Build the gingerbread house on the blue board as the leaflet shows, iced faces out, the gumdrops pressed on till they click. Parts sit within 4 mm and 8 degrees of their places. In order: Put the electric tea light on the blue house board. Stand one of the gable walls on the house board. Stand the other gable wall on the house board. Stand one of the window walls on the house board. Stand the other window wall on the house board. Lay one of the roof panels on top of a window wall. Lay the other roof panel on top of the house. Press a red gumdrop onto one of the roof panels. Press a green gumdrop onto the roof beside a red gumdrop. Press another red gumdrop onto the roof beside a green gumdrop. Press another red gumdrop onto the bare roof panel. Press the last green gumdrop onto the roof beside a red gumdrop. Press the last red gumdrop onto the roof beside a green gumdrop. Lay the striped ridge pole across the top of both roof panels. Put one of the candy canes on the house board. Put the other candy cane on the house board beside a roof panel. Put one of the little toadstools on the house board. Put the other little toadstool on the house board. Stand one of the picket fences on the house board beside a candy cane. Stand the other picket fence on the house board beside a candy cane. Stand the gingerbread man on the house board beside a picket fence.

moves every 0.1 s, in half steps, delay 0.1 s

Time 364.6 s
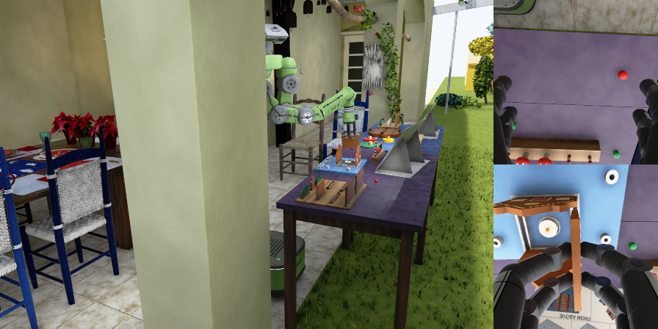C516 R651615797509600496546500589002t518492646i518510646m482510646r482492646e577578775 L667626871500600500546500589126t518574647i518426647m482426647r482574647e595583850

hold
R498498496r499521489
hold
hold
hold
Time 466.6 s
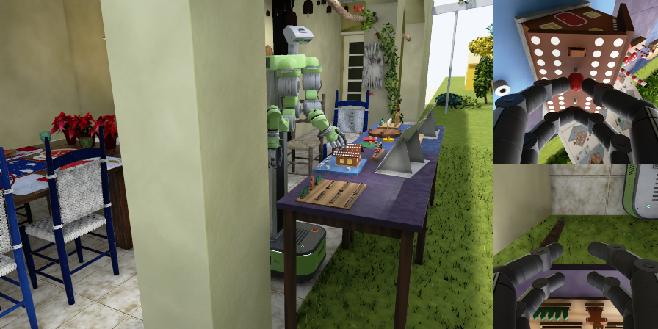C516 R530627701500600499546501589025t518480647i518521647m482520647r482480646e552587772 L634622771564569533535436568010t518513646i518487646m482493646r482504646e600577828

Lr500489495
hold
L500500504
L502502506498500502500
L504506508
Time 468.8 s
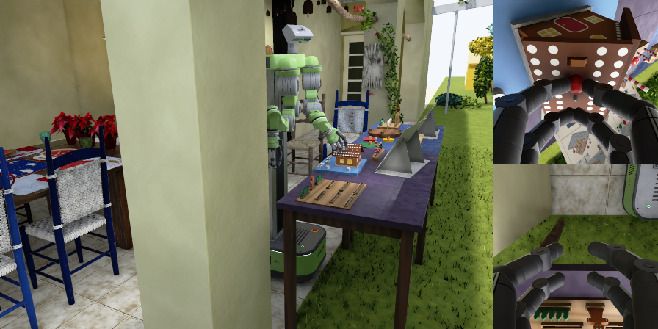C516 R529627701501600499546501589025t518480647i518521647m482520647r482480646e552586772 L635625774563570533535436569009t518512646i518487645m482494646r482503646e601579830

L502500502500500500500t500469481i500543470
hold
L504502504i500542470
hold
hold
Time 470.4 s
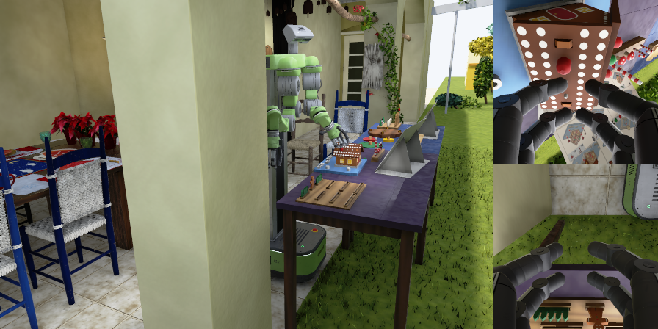C516 R530627701500600499546500589025t518480647i518521647m482520647r482480646e552586772 L637616773563571531536438570020t518518645i518482645m482487646r482511646e601574830

L584466584478500510500i500499501
L588482588478500512500m500498500
L588490584478500512500
L586504582476500511500
L586518584474498511500
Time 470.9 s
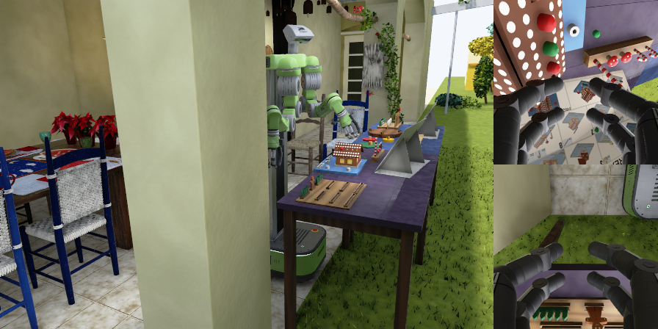C516 R530627702500600499546501589025t518480647i518521647m482520647r482480646e552586772 L659610793555582514542458580025t519520647i518479647m482480646r482520646e609581854

L582538582472498511500
L576558578472500513500
L566578569474500513500
L557592559476500513500
L547598549476500511500
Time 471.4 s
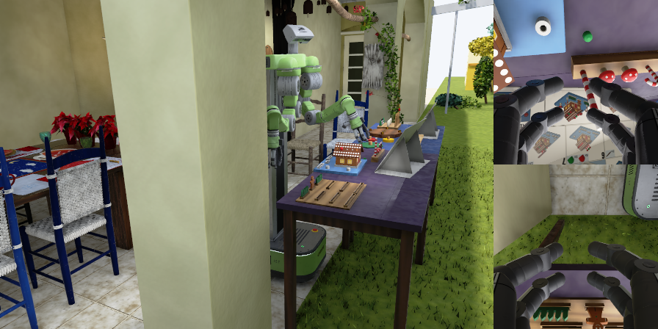C516 R530627701500600499546501589025t518480647i518521647m482520647r482480646e552586772 L678625812544590493545484588025t519520647i518479647m482480646r482520646e608596872

L541598543478500510500
L529584529486500506500
L516566516492500502500
L504540506
hold
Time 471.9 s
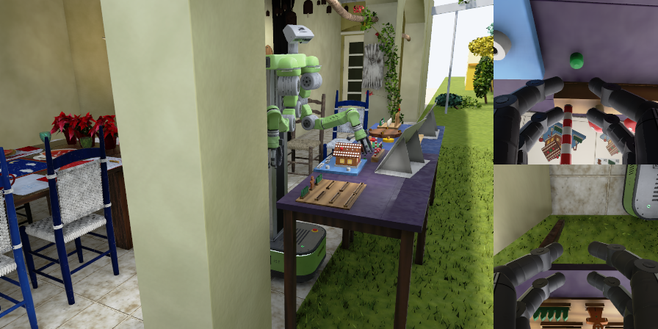C516 R530627701500600499546501589025t518480647i518521647m482520647r482480646e552586772 L685646819538591481546499589025t519520647i518479647m482480646r482520646e604605879

L498500500500500500500
L498500502
L500502502t500497500i500502500m500502500r500499500
L500512502t500495500i500505500m500505500r500496500
L500524504500498502500t500495500
L500532504t500495500i500505500m500505500r500496500
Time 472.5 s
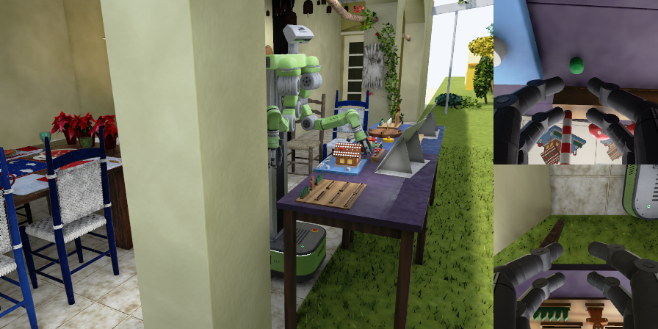C516 R530627701500600499546501589025t518480647i518521647m482520647r482480646e552586772 L685647819538590481546499589023t519519647i518480647m482480646r482520646e603606879

L500530502t500495500i500505500m500505500r500496500
L498520502t500495500i500505500m500505500r500496500
Lt500499500i500501500m500505500r500496500
Lm500505500r500496501
L500506502t500500499m500505500r500496500
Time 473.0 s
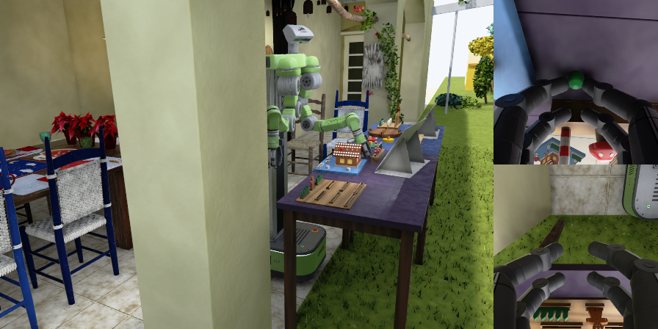C516 R529627701500600499546501589025t518480647i518521647m482520647r482480646e552586772 L685653819538591481545500589012t518513647i518486647m482489647r482513646e603607879

Lm500505500r500496500
Lm500505500r500495500
Lr500495500
Lr500495500
Lt500495498i500508497m500508496r500493496
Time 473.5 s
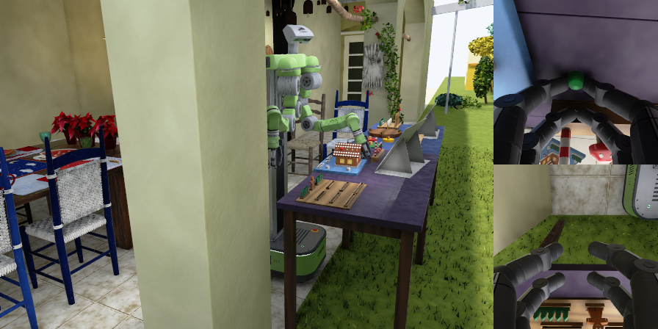C516 R529627701500600499546501589025t518480647i518521647m482520647r482480646e552586772 L685653819537591481545500589013t518514646i518485647m482494647r482508647e603607879

Lt500489496i500517493m500516491r500485492
Lt500484493i500524489m500523486r500478487
Lr500479488
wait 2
L498484500
L494458494502502498500
L481430476510506494500
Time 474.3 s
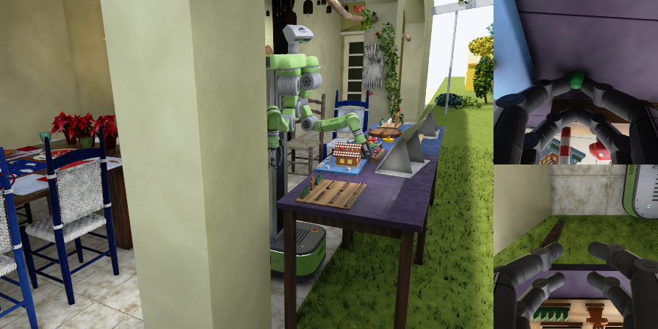C516 R530627701500600499546501589025t518480647i518521647m482520647r482480646e552586772 L685652819537591482545500589008t518512646i518488646m482496646r482506646e603607879

L463420459518508490500
L453414447522508488500
L449412441522508490500
L447416437524510491500
L443422433526510491500
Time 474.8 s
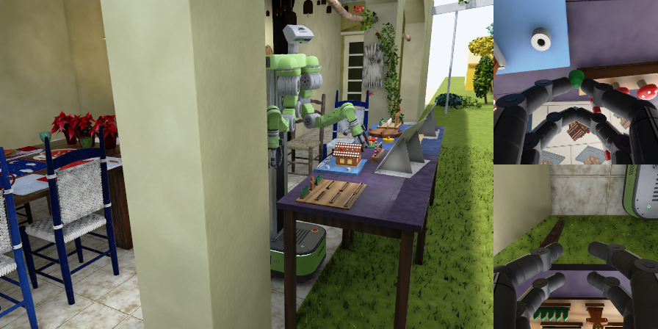C516 R530627701500600499546501589025t518480647i518521647m482520647r482480646e552586772 L676632808544590492550483585008t518512646i518488646m482496646r482506646e608601873

L440430429526510491500
L436438425524510491500
L432452420524510493500
L428462416526510493500
L426480414526510493500
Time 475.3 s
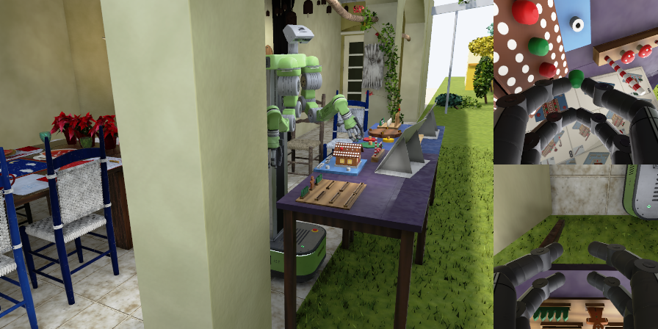C516 R530627701500600499546501589025t518480647i518521647m482520647r482480646e552586772 L661615790551585508555460574008t518512646i518488646m482496646r482506646e611588855

L426498414526508493500
L428520418526508495500e474458405
L436534427522508494500e474470411
L459544459516508496500e481494446
L482546492508506498500
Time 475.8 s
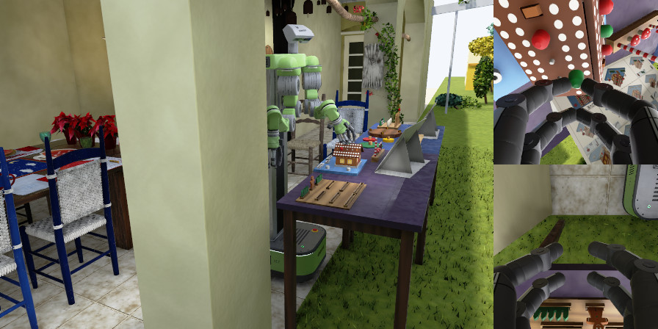C516 R530627701500600499546501589025t518480647i518521647m482520647r482480646e552586772 L643616768558578524556440558008t518512646i518488646m482496646r482506646e605576830

L498532508
hold
hold
hold
hold
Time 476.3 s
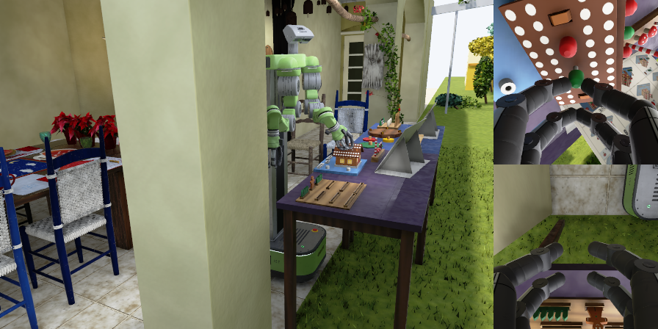C516 R530627702500600499546501589025t518480647i518521647m482520647r482480646e552586772 L641622767559576526557438554008t518512646i518488646m482496646r482506646e604578828

hold
hold
L500500502
hold
hold
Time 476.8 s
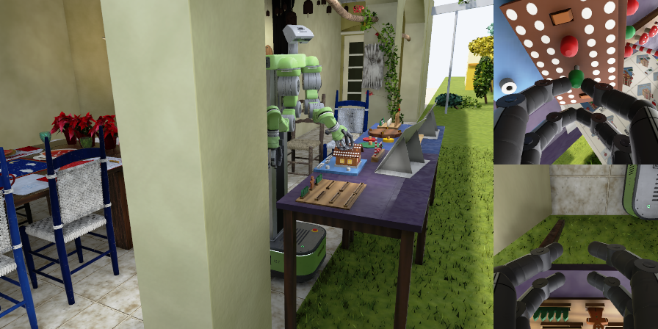C516 R530627701500600499546501589025t518480647i518521647m482520647r482480646e552586772 L641622766559576526557438554008t518512646i518488646m482496646r482506646e604578828

hold
L500500504t500485493i499520491
L500502508498500500500
L502504510
L502506510
L502506508
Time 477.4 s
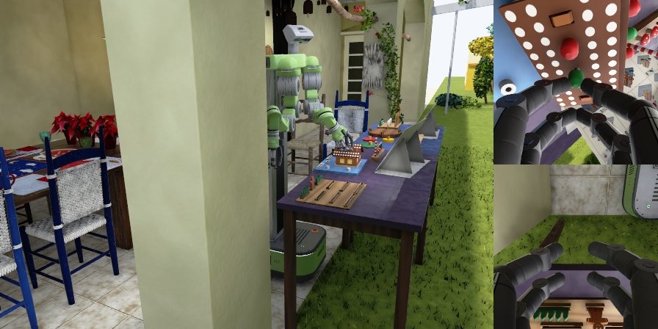C516 R530627701500600499546501589025t518480647i518521647m482520647r482480646e552586772 L641623767559577525557438555008t518512646i518488646m482496646r482506646e604579829

L502508508
L502506508
hold
hold
hold
L502502504498500502500t501477487i499532481m500532478r500469479
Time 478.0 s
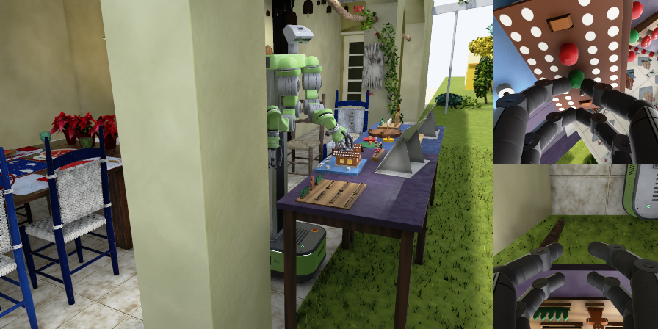C516 R530627701500600499546501589025t518480647i518521647m482520647r482480646e552586772 L642624768559577525557438555008t518512646i518488646m482496646r482506646e604581830

L504504506t501470481i499542471m500541467r500460468
L504508508t500469480i499542470m500541466r500459467
L504512512m500541466
L506516514
L508518514t501471482
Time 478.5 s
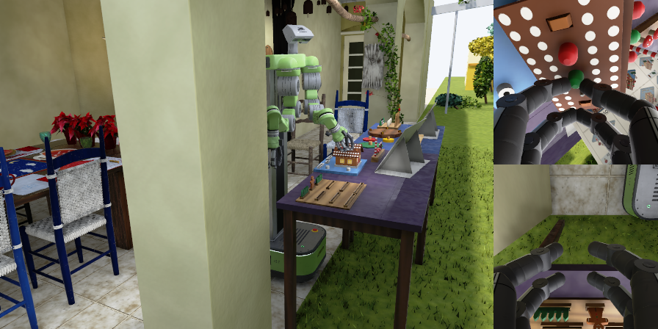C516 R529627701500600499546501589025t518480647i518521647m482520647r482480646e552586772 L642625769559577524557439555007t518510645i518488646m482497645r482506645e605581831

L508520516
L510524516t501471482i500543469
L510528518
L502500504500500500500
L500500504
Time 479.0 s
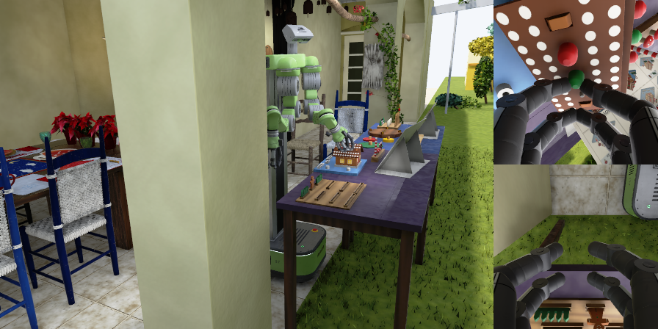C516 R529627701501600499546501589025t518480647i518521647m482520647r482480646e552586772 L642625769559577524557440555007t518511645i518488645m482497645r482506645e605582831

L502502504
hold
hold
hold
L500502504t500475486i500537476m500536473r500464474
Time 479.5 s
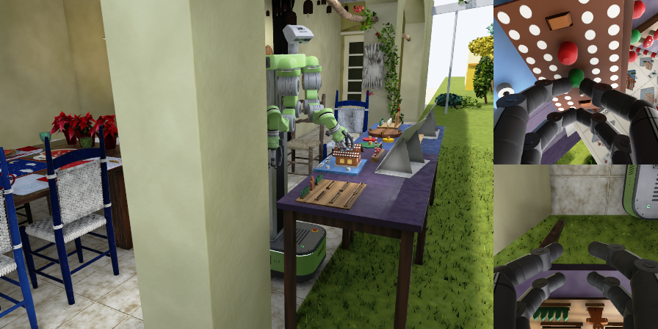C516 R530627701500600499546501589025t518480647i518521647m482520647r482480646e552586772 L642625769558577524557440555006t518511645i518489645m482497645r482506645e605581831

L500500502t500489495i500517492m500517491r500483491
Lt500501500i500500501m500500501r500500501
L500498502i500499500m500499500r500501500
L498492496t500501500i500499500m500499500r500501500
L494482490t500501499i500499499m500499499r500501499
L490476486t500504499i500496499m500496499r500504499
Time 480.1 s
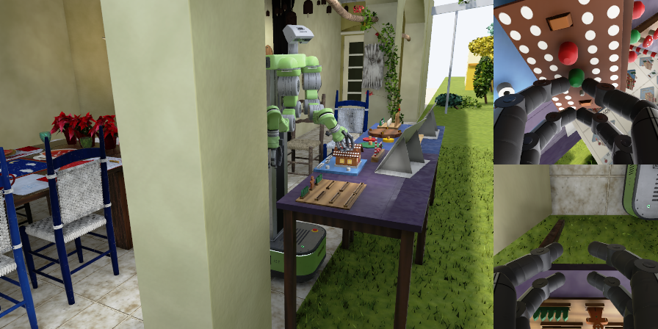C516 R530627701500600499546501589025t518480647i518521647m482520647r482480646e552586772 L642624768559577524557439555011t518513645i518486646m482494646r482508646e605581830

L490478486t500507501i500494501m500488500r500510500
L494486494t500505502i500495501m500487501r500510501
Lr500508501
Lt500501501
Li500499500r500502500
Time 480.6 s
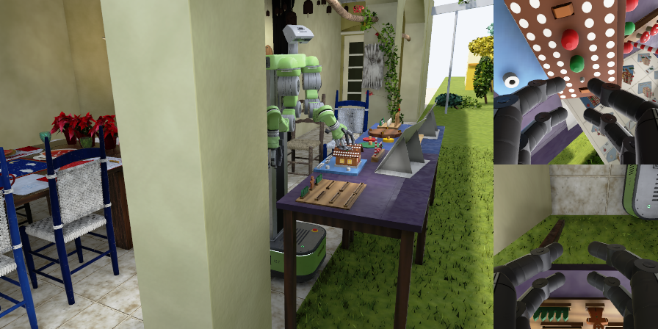C516 R530627701500600499546501589025t518480647i518521647m482520647r482480646e552586772 L640620765559577524557439555022t518519646i518481646m482482647r482518646e604578827

L500498502
R500490502e500492498 L498490502m500499500e500488496
R500474502e500476498 L498474502e500472498
R498458502e500460498 L500458502e500458498
R498446504e500450498 L500448504e500450498
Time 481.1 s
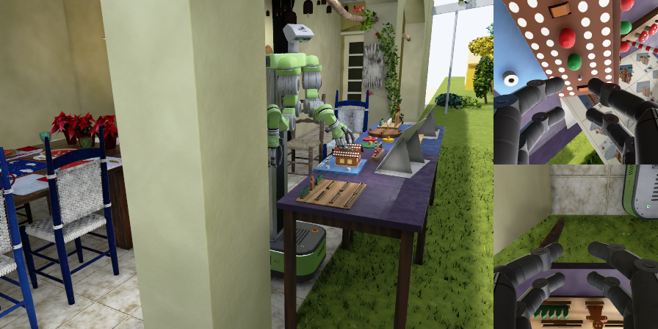C516 R530625701500600499546501589025t518480647i518521647m482520647r482480646e552584772 L640618765559577524557439555023t518520647i518481646m482480647r482520646e604575827

R500440504e498446498 L500440504e500446498
R500446504e500448498 L498446504e500448498
R500450502e500450498 L498450502e500450496
R498452502e498454498 L498454502e500452498
R498458502e500460498 L500458502e500458498
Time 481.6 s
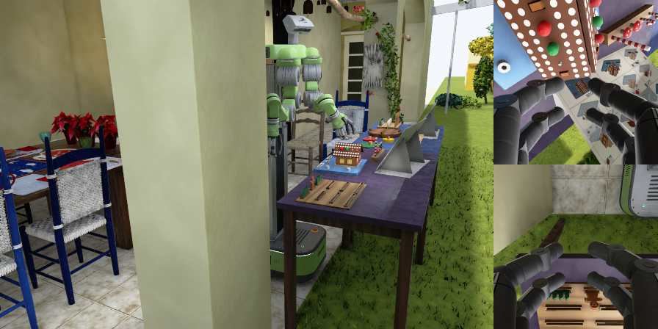C516 R530611701500600499546501589025t518480647i518521647m482520647r482480646e552571772 L640604765559577524557439555023t518520647i518480646m482480647r482520646e604562827

R500474502e500472500 L500474504e500470498
R500490504 L500490504
hold
hold
hold
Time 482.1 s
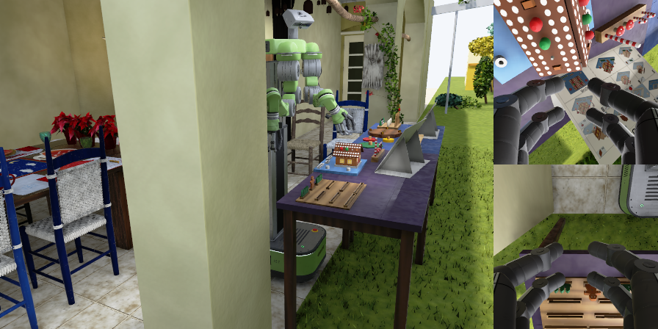C516 R530606701500600499546501589025t518480647i518521647m482520647r482480646e552565772 L640599765559577524557439555023t518520647i518480646m482480647r482520646e604556827

hold
L518504516498506510500t500504500i500496500m500496500r500504500
L541510533496514522500
L567518555493522536500m500497500
L580522572493528544500
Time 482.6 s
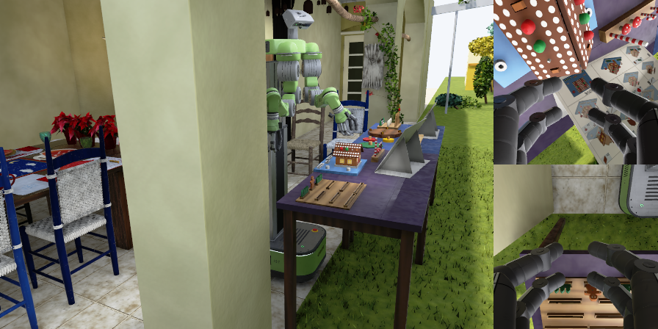C516 R529606701501600499546500589025t518480647i518521647m482520647r482480646e552565772 L646601769552584519567447552030t518523647i518477646m482477647r482523646e607558832

L584524586495532546500
L580526590497532544500
L572526594501532544500
L566528597505532542500
L560528601507532540500
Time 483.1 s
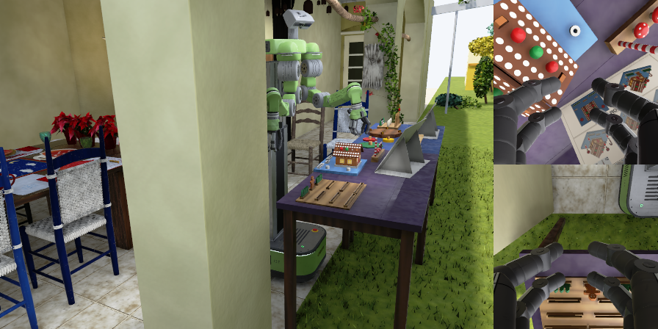C516 R530605701500600499546501589025t518480647i518521647m482520647r482480646e552565772 L665608791517598506594482530031t518524647i518477646m482477647r482524646e617565852

L554528605509532540500
L548528609511532538500
L544528611511532536500
L538530613507532534500e536482517
L534530613501534534500e534492521
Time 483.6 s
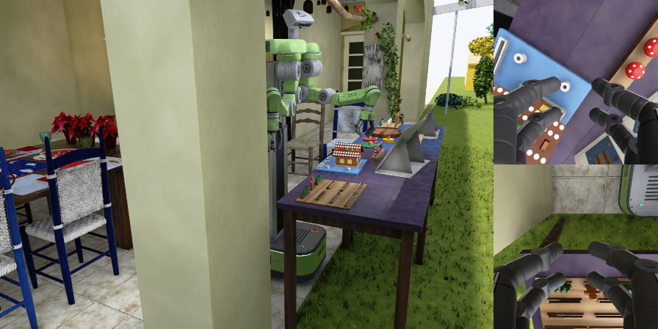C516 R530606701500600499546501589025t518480647i518521647m482520647r482480646e552565772 L676615815488599512599512505031t518524647i518477646m482477647r482524646e626560859

L527534615493536530500
L521534615487538526500e519502532
L513536616482540522500
L507536616476540517500
L499538618466542511500
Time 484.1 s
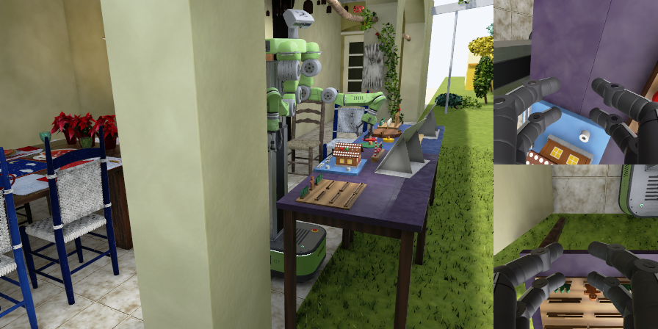C516 R530606701500600499546501589025t518480647i518521647m482520647r482480646e552565772 L682625847465593511587536468031t518524647i518477646m482477647r482524646e632559867

L491540618460542505500
L485540616456544499500
L481542614454544495500
L482546612454542493500
L484550602456538491500
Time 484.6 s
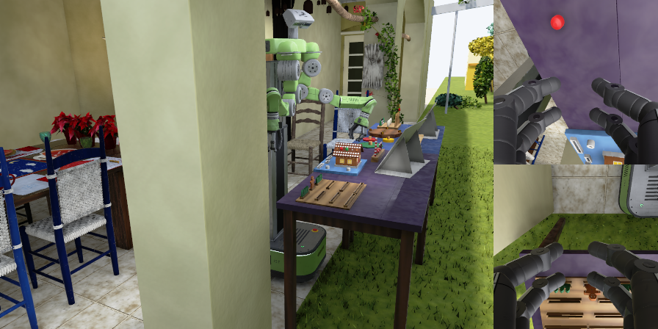C516 R530605702500600499546501589025t518480647i518521647m482520647r482480646e552565772 L680634873463593491569520431031t518524647i518477646m482477647r482524646e627561879

L490552570470526493500
L495548536486514496500
L498532512
hold
hold
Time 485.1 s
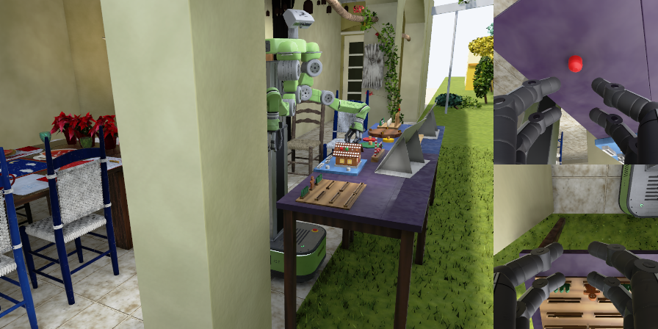C516 R530605702500600499546501589025t518480647i518521647m482520647r482480646e552565772 L678646889464590477554500416031t518524647i518477646m482477647r482524646e629565885

L498498500
L498502502t500497500i500502500m500504500r500497500
L498514502500500498500t500495500i500504500m500506500r500495500
L498528502t500495500
L498534502t500495500i500504500m500506499r500495500
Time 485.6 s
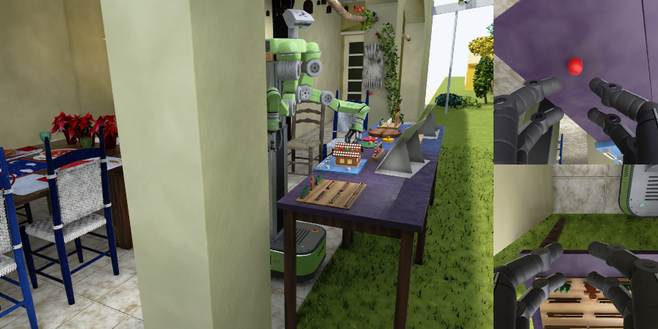C516 R530605702500600499546501589025t518480647i518521647m482520647r482480646e552565772 L677648888465591477554500416026t518520647i518479646m482480647r482521647e629565885

L498530502t500495500i500504500m500506499r500495500
Re500498500 L500518502t500495500i500504500m500505500r500495500e498522500
Lt500495500i500504500m500504500r500495500
L498500500t500495500i500504500m500504500r500495500
Lt500501500i500499500m500505500r500495500
